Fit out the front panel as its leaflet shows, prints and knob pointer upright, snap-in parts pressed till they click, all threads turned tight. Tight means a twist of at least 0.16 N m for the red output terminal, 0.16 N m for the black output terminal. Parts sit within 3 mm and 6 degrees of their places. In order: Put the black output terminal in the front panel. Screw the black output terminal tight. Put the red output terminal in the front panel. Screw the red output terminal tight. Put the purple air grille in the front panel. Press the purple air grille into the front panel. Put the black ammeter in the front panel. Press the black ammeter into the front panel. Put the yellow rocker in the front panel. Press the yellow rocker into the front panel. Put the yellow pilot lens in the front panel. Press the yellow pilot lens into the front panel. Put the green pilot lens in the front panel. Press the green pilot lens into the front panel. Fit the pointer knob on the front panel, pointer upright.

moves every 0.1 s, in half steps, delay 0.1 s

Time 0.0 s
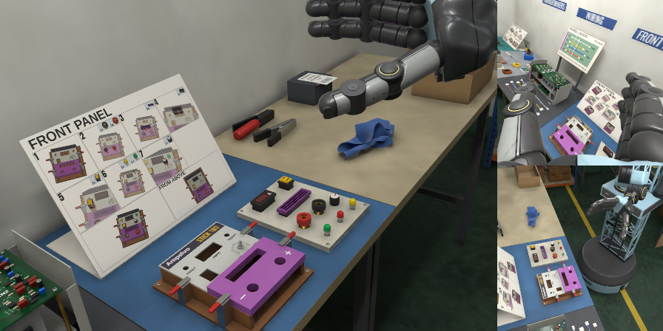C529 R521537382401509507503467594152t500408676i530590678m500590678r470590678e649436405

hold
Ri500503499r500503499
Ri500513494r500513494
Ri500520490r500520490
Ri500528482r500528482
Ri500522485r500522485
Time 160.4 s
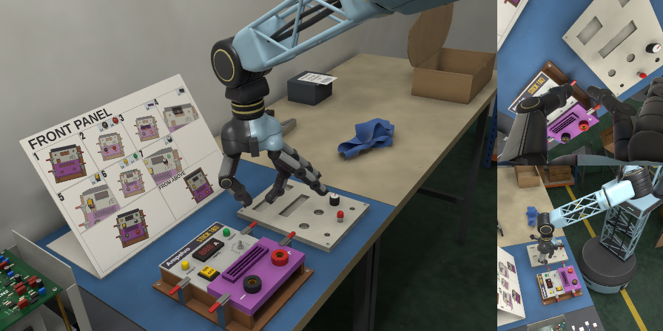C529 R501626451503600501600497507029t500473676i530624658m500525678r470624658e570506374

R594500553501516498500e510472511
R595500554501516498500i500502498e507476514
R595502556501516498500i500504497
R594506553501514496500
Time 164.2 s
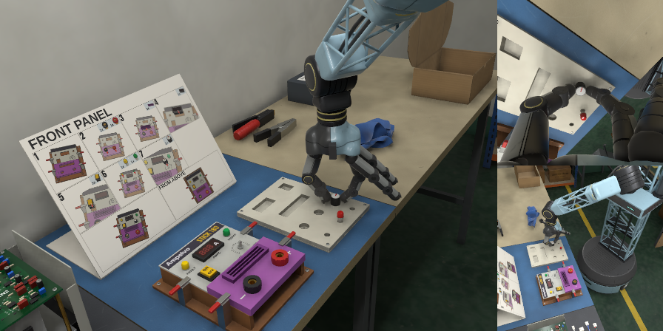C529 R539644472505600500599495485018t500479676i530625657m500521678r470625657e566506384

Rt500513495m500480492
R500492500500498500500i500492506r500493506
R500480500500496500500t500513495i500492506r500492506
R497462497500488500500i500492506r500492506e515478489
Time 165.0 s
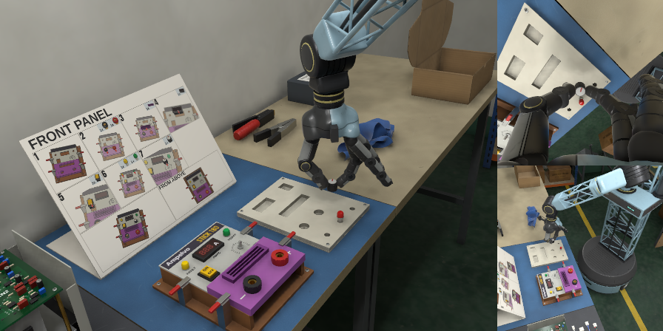C529 R534630468504600501599496510015t500480676i530606671m500519678r470606671e572497380

R419480429500438500500i500492504r500496502
R416494426500440500500
R414500426500440500500
R414500426500440500500i500496502r500497502
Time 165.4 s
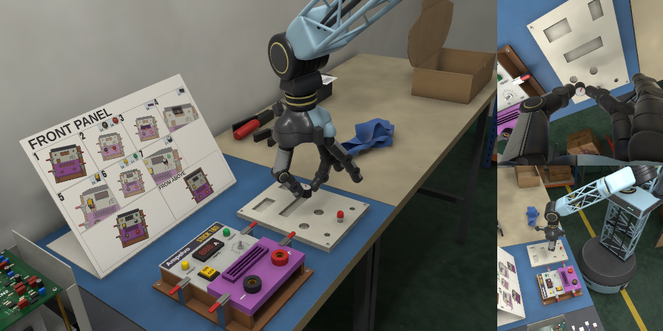C529 R517628454503600503586496551015t500480676i530598675m500519678r470602673e575496375

R414500424500440500500r500496502e499514481
R414500426499446502500e496518482
R415500428499452502500r500499500e493522486
R421502432499460502500r500499500
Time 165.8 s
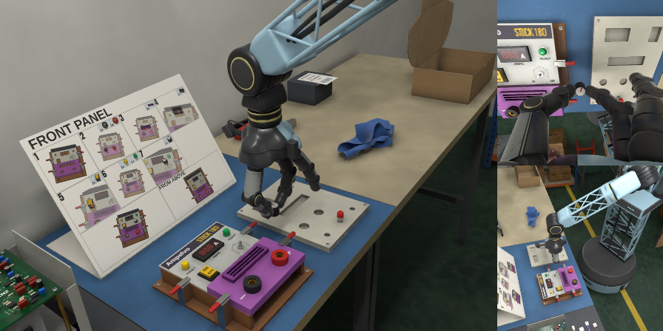C529 R501628441503600504563495577015t500480676i530595676m500519678r470598675e574499372

R429504438500466500500r500498501
R446506453499474502500
R466510471499480502500r500497501
R483508485499488502500
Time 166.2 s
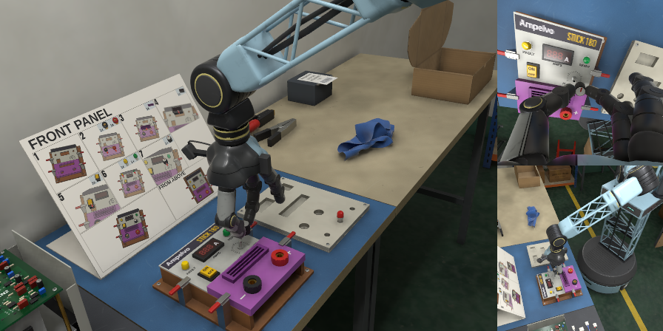C529 R488629429502600505543494590015t500480676i530595676m500519678r470597676e572504371

R493504494
hold
R500500500
hold
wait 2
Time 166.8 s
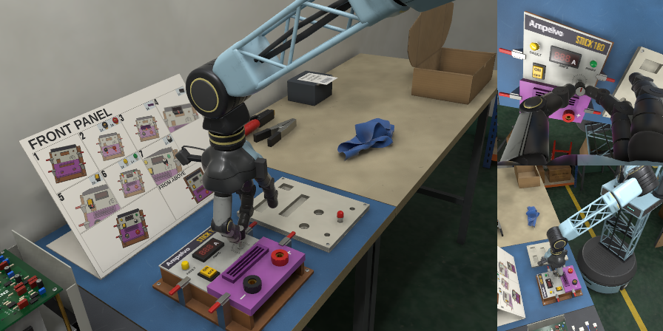C529 R487630428501600505541495591015t500480676i530595676m500519678r470595676e572505371

hold
hold
R500500500500498500500
hold
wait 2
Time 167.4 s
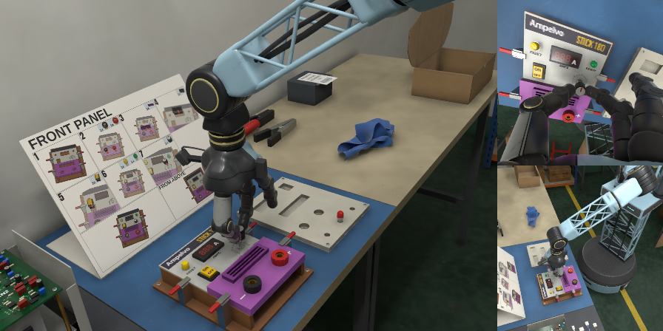C529 R487630428501600505540495591015t500480676i530595676m500519678r470595676e572505371

R500504500500502500500
R499508502
R498510501498502499500
R498510501
R500510500
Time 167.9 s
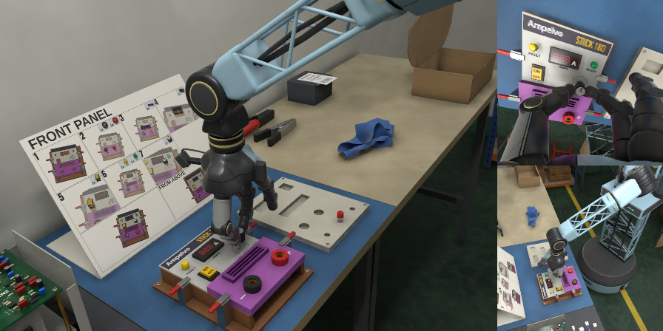C529 R486631428501600504541495591015t500480676i530595676m500519678r470595676e571506372

R502510501
R500508500
R500508500
R500506500
